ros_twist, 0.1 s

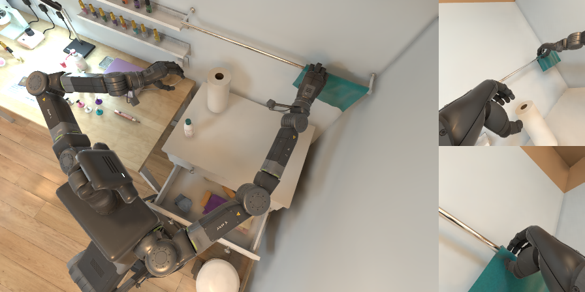R 852 -156 732, 89 29 -34, 32 11 94, 16, tips 15 31 123, 21 62 125, 4 63 125, -13 59 122, -28 59 109. L 497 210 658, 61 -30 -73, -72 17 -67, 48, tips 15 -15 124, 21 -78 126, 4 -79 126, -12 -79 122, -28 -81 109. Base. Camera 148 -302 1397, 33 25 -91, 69 -73 5

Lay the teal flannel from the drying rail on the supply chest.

right_twist: {linear: {x: -0.013, y: 0.043, z: -0.004}, angular: {x: 0.00, y: 0.00, z: 0.00}}
right_gripper: {position: 0.001}
right_thumb: {thumb_x: 0.000, thumb_y: 0.000, thumb_z: 0.000}
right_index: {index_x: 0.000, index_y: 0.000, index_z: 0.000}
right_middle: {middle_x: 0.000, middle_y: 0.000, middle_z: 0.000}
right_ring: {ring_x: 0.000, ring_y: 0.000, ring_z: 0.000}
right_little: {little_x: 0.000, little_y: 0.000, little_z: 0.000}
left_twist: {linear: {x: 0.000, y: 0.000, z: 0.000}, angular: {x: 0.00, y: 0.00, z: 0.00}}
left_gripper: {position: 0.048}
left_thumb: {thumb_x: 0.000, thumb_y: 0.000, thumb_z: 0.000}
left_index: {index_x: 0.000, index_y: 0.000, index_z: 0.000}
left_middle: {middle_x: 0.000, middle_y: 0.000, middle_z: 0.000}
left_ring: {ring_x: 0.000, ring_y: 0.000, ring_z: 0.000}
left_little: {little_x: 0.000, little_y: 0.000, little_z: 0.000}
cmd_vel: {linear: {x: 0.000, y: 0.000}, angular: {z: 0.00}}
